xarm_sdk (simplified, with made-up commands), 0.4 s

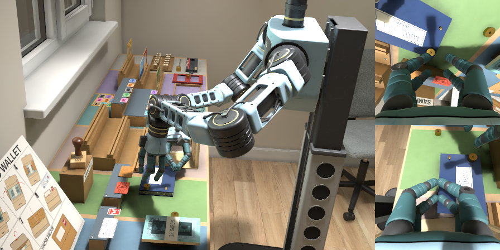R 372 131 44, -11 70 -71, 99 15 0, 0, tips 18 -6 130, 19 7 130, -19 8 129, -19 -5 130. L 439 253 81, 15 8 -99, -47 88 0, 25, tips 18 21 131, 19 -20 130, -19 -20 130, -19 20 130. Base. Camera 207 1393 795, 10 -90 -42, -99 -13 6
right.set_servo_cartesian([371.8, 130.6, 43.8, -179.8, -45.1, 98.8])
right.set_gripper_position(0)
right.move_thumb(18.4, -6.5, 130.3)
right.move_index(18.6, 6.7, 130.3)
right.move_middle(-18.6, 8.0, 129.4)
right.move_ring(-18.6, -5.3, 130.1)
left.set_servo_cartesian([439.2, 253.1, 81.2, -179.9, 9.8, -151.8])
left.set_gripper_position(189)
left.move_thumb(18.4, 21.3, 130.5)
left.move_index(18.6, -19.7, 130.4)
left.move_middle(-18.6, -20.2, 130.4)
left.move_ring(-18.6, 20.0, 130.3)
base.move(0.0, 0.0, 0.0)

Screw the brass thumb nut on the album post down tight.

right.set_servo_cartesian([373.5, 130.2, 54.2, -179.8, -45.1, 98.8])
right.move_thumb(18.4, -5.1, 129.0)
right.move_index(18.6, 3.4, 128.7)
right.move_middle(-18.6, 5.9, 128.6)
right.move_ring(-18.6, -3.0, 128.9)
left.set_servo_cartesian([448.6, 251.1, 81.3, -179.9, 9.8, -151.6])
left.set_gripper_position(218)
left.move_thumb(18.4, 22.5, 130.8)
left.move_index(18.6, -22.5, 131.0)
left.move_middle(-18.6, -23.0, 131.0)
left.move_ring(-18.6, 22.8, 130.9)
base.move(-0.1, 0.0, 0.0)
